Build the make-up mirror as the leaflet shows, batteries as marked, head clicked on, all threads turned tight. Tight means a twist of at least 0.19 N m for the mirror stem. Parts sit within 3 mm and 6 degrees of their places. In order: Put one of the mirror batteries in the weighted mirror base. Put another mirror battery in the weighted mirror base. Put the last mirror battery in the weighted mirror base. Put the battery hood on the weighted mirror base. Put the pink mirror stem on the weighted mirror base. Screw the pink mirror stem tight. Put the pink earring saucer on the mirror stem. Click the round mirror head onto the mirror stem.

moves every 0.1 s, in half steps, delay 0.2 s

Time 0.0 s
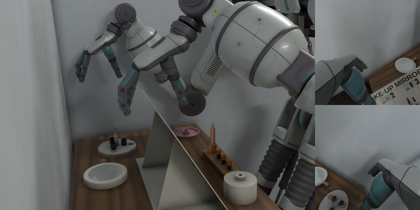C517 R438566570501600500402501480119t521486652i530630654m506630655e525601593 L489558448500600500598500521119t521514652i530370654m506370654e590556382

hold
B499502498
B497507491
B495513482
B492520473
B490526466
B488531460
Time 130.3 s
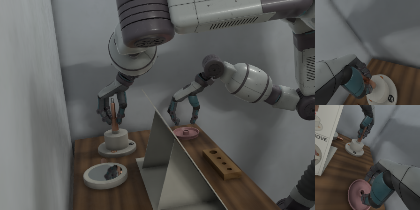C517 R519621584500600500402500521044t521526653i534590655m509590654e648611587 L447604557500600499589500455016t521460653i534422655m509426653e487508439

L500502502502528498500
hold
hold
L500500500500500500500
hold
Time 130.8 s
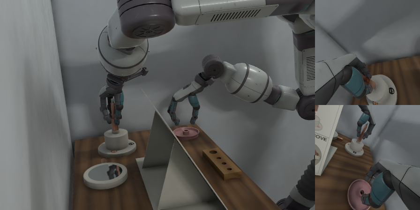C517 R519621584500600500402500521044t521526653i534590655m509590654e648611587 L446604557500600500564500423016t521460653i534422655m509426653e488502435

hold
hold
Lt502483495m499506498
L502502502500498500500t501492498i499505499m500503499
L502502502500494498500t500501500i500499500m501500500
L502502502500490498500m500499500
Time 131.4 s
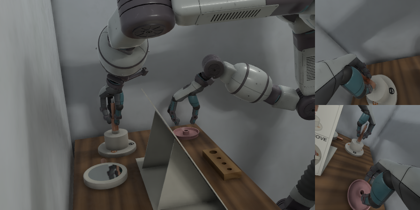C517 R519621584500600500402500521044t521526653i534590655m509590654e648611587 L446604557500600500564500423016t521460653i534422655m509426654e488502435

L502502502500484500500m500499500
L502502502500468500500t501500500i500499500
L502500502500448500500t501501500i500498500m500498500e500528512
L502500502500426500500t501505500i500495500m500495500e497530533
L503498504498408502500m500494500
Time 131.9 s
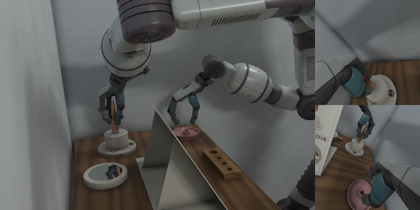C517 R518621584500600500402500521044t521526653i534590655m509590654e648611587 L446604557500600500574500433020t521462653i534421655m509424654e488505435

L503498504498400502500t500503500i500498500m500494500e498532575
L500498502498398502500i500501500m500498500
L498498502496400503500e503530597
L502504502496400501500
L498498502496398501500e512538601
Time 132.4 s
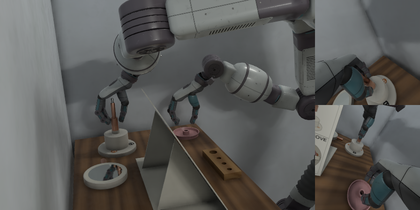C517 R518621584500600500402500521044t521526653i534590655m509590654e648611587 L447604557501600502599499515030t521467653i534417655m509417654e487513448

L500500502496398501500
L500498502496400501500e521540596
L500500502496404501500
L500498502496426501500
L502502500496450499500
